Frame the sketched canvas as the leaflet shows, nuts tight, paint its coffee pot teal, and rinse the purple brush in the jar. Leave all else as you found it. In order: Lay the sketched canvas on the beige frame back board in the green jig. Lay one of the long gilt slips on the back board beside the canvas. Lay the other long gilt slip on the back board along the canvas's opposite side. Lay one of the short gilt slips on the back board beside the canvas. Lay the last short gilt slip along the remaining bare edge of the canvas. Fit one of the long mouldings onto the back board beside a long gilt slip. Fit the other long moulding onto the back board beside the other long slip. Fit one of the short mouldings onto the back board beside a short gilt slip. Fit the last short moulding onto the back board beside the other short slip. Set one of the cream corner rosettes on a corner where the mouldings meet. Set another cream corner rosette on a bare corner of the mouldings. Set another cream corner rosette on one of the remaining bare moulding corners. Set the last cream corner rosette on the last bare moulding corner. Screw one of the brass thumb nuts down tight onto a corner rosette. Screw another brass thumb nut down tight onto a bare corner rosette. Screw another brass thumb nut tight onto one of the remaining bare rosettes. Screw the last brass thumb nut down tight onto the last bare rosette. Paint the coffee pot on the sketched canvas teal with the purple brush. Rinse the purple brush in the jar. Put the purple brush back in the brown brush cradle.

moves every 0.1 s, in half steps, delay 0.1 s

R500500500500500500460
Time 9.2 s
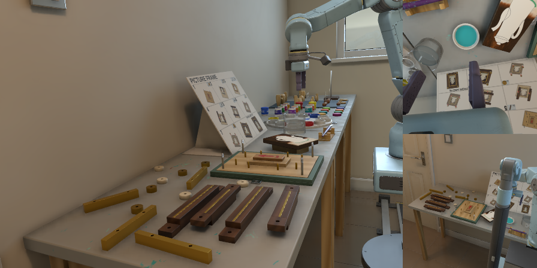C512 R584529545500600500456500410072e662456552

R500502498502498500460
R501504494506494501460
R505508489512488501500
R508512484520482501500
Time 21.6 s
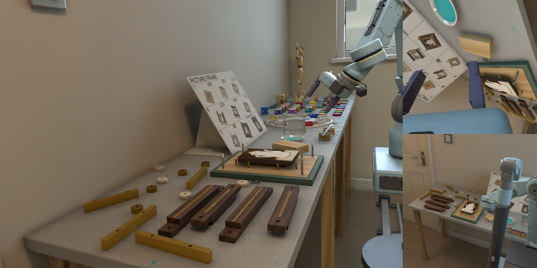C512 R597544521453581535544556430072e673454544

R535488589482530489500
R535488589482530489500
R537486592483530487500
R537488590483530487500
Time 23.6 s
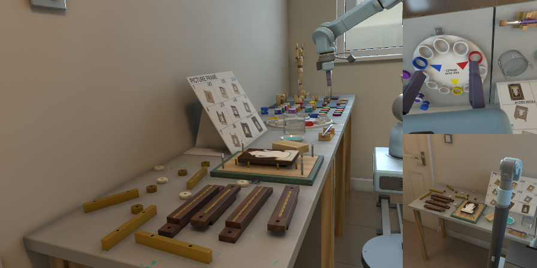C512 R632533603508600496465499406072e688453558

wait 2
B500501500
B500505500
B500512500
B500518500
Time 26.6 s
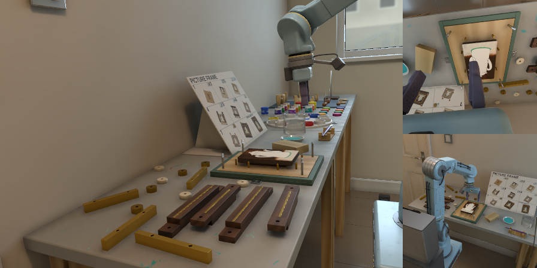C512 R567533471508600497466499406072e624453427

B500547501
B501542500
B501537500
B500532500
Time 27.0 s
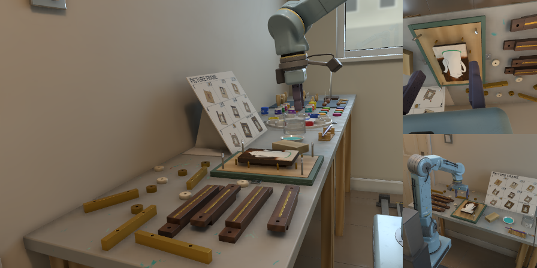C512 R558533452508600497466499406072e614453408

B500527500
B500521500
B500515500
B500509500
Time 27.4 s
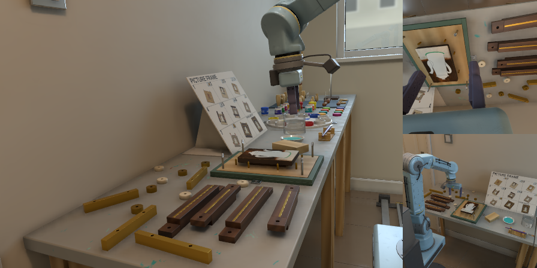C512 R553533441508600497466499406072e609453397

hold
hold
hold
hold
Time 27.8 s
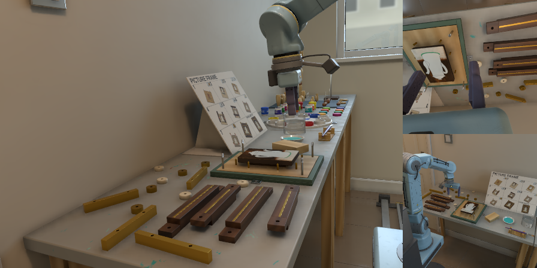C512 R552533439508600496466499406072e608453395

hold
R500494500
R500480500e500482500
R500464500e500464500
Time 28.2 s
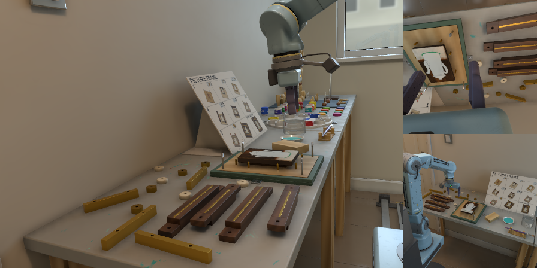C512 R552532439508600496466499406072e608453395

R500454500e500456500
R500450500e502458499
R500456500e502460500
R500464500e498460501
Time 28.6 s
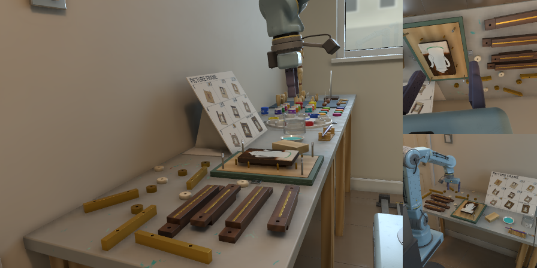C512 R552521439508600496466499406072e609444395

R500480500e494464500
hold
hold
hold
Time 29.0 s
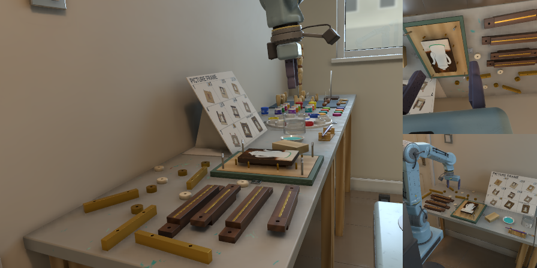C512 R552518439508600496466499406072e608437395

hold
hold
R494504492500500500460
R484510483500502500460
R470518470500504500460
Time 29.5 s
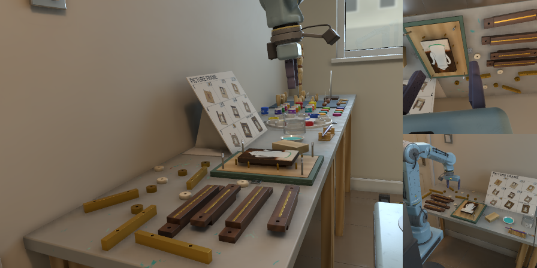C512 R551518439508600496466499406071e608438395

R457526456501504502460
R445536441501506502472
R437542432501506502500
R433544429501506502500
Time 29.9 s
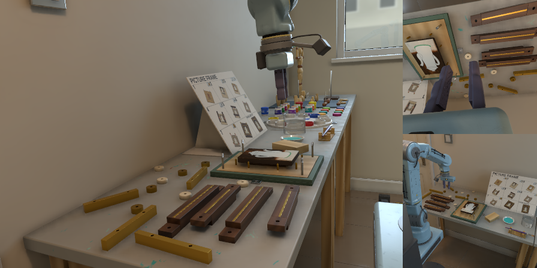C512 R542524430507600497463500407020e603438395

R434544428501508504500
R433542429499508504500
R432544427500508502500
R433544429501506502500
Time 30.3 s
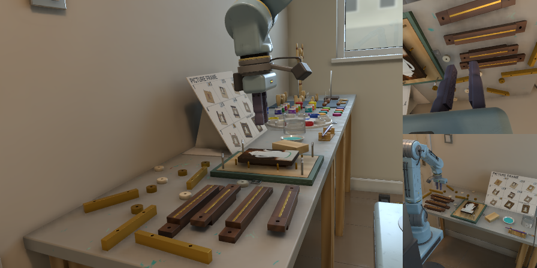C512 R527534414505600497458500409020e591439394

R435542430501506502500
R433542429501508504500
R433542429501508504500
R433542429501506502500e431530464
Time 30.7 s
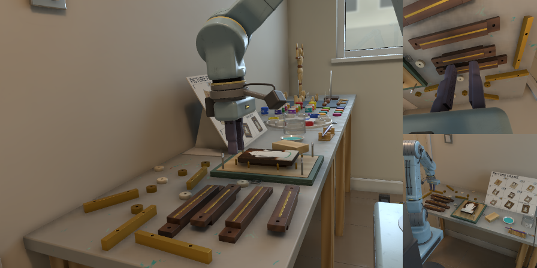C512 R512543398503600499453500412020e576443390

R435544432501506502500
R443538440501506502500
R453530451501504502500
R468522465500504502500
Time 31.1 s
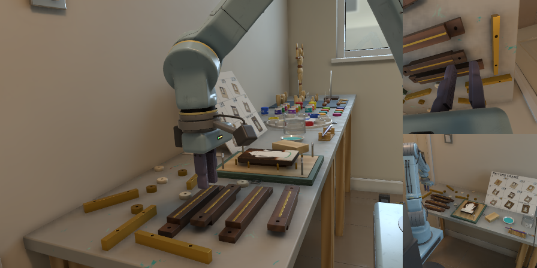C512 R498552384501600500449501414020e561450382

R481514479
R492504492
hold
hold
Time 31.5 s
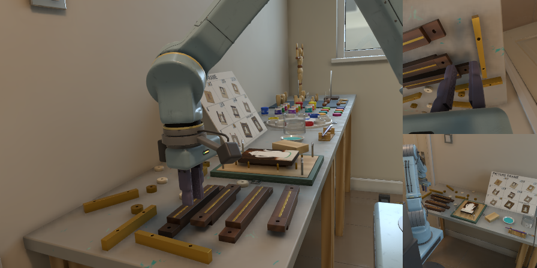C512 R493556378501600500447500415020e556453380

R500500502
hold
hold
R496504499
R490510498
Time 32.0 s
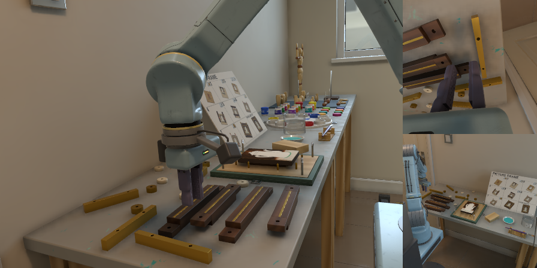C512 R493556378500600500447500415020e556453380

R484518498
R476526498
R468536496502500500500
R464542495
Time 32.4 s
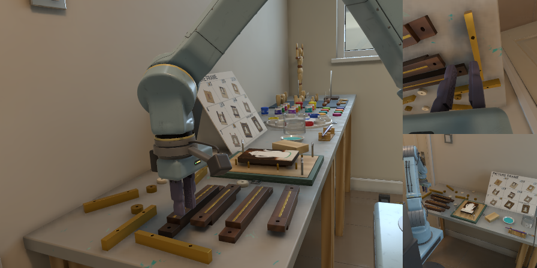C512 R489561378501600500447500415020e552456379

R468544496
R476540498
R488534499
R496528501
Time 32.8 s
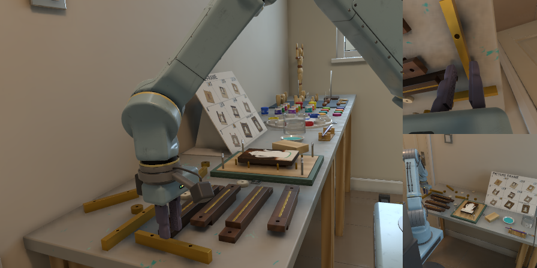C512 R483570377500600501447501415020e543463377

R501518502
R503510503
R501504502
R500502502500500502480
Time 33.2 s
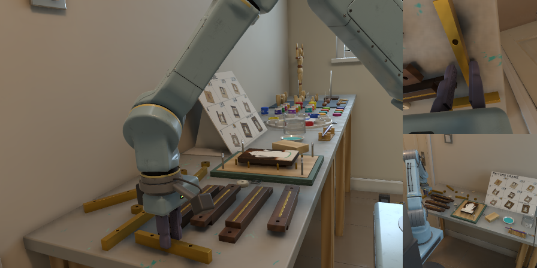C512 R483573378500600500447501415020e541465377

R500500500
R500498500500500500500
R500500500
hold
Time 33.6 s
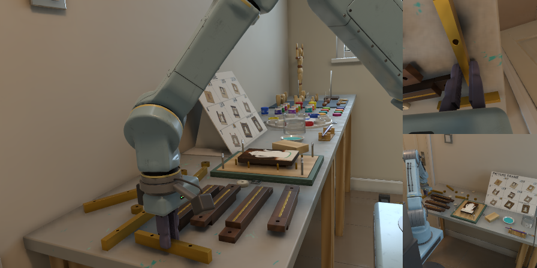C512 R483573378500600500447500415011e541465378

hold
hold
hold
R500486500
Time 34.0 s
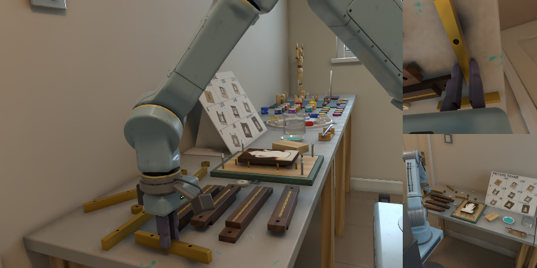C512 R483573378500600500447500415011e541465378

R502468500
R506448510
R513434522
R525430539
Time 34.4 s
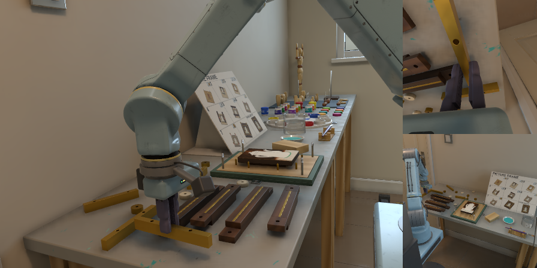C512 R484565379500600500447500415011e545462378

R536438554
R546460569500498500500
R550482579500496500500
R555494586
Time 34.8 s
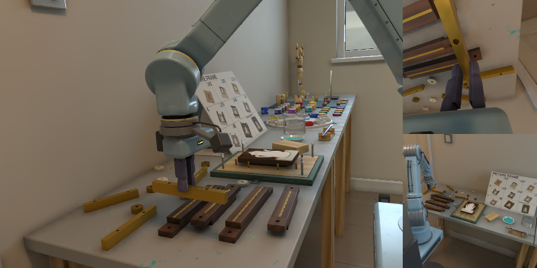C512 R492554392499600500448500414011e556453385

R557500587500498498500
R557502587500496498500
R558500589
R558500587500498500500
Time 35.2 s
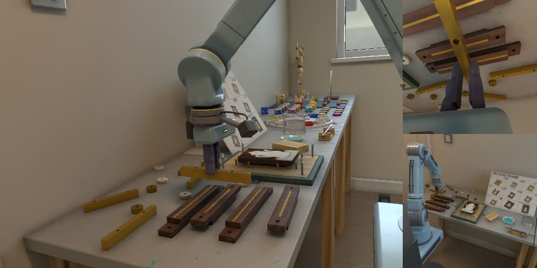C512 R505554411500600500450500413011e563449394

R557500587500498500500
R558500589502496500500
R556498588
R558500589500498500500
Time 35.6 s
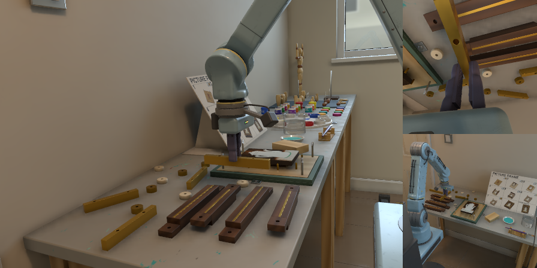C512 R518554430500600500452500412011e569446401

R558500589500498500500
R558500589500496500500
R558500589
R556500588500498498500
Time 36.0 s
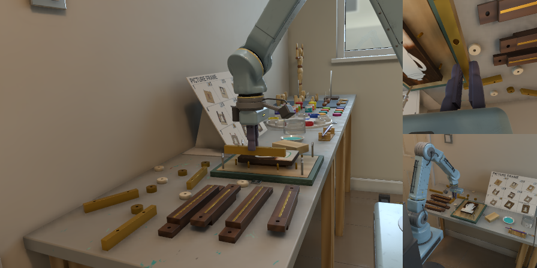C512 R531554450500600500454499411011e574446409

R555502584502498499500
R543514567502498500500
R528524544500498500500
R513526522
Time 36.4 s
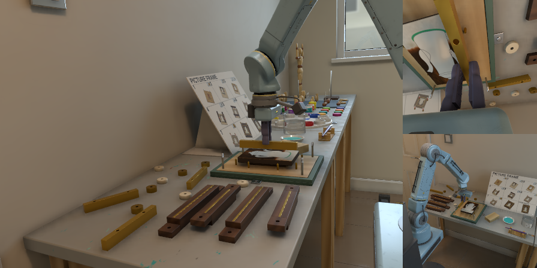C512 R541556466500600500456500410011e576447417

R504522507
R500512500
R499504498
hold
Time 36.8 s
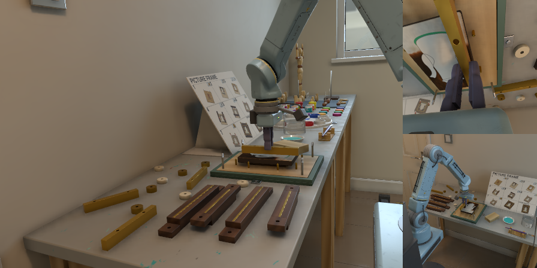C512 R542560467500600500456500410011e574449421

hold
hold
R493502496
R485504494
R477508492
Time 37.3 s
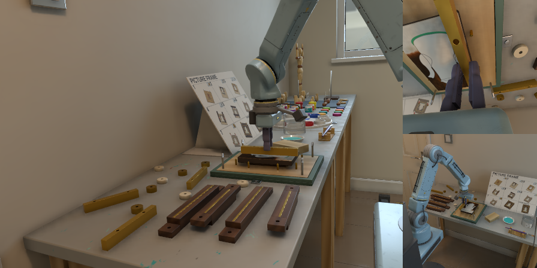C512 R541560467500600500456500410011e573449421

R476510490
R484514492
R495516497
R500516500
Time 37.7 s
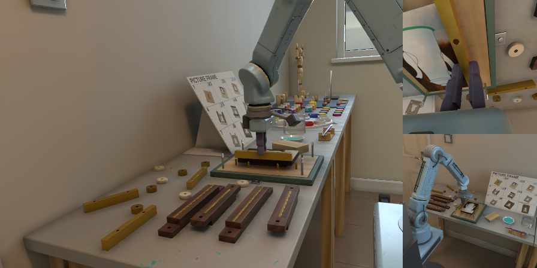C512 R537562465500600500456500410011e570450421

R500512500
R500510500
R500510500
hold
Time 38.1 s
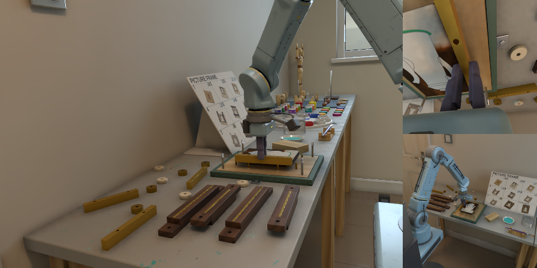C512 R537565465500600500456500410011e569452423

R500502500
hold
hold
R500500500500500500510
R500500500500500500505
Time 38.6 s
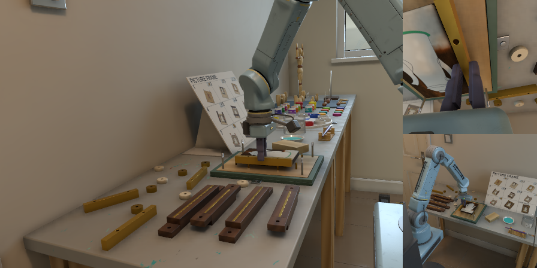C512 R537566465500600500456500410011e568452423

hold
hold
hold
hold
